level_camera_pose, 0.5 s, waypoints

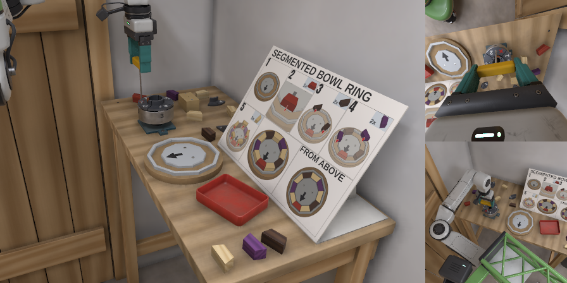R -185 332 1038, 0 100 0, -47 0 88, 75. Base. Camera 527, 2 48 88, 100 -4 0
R454583510500600500453500588075 B500500500

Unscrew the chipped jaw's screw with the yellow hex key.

R454583509500600500558500581065
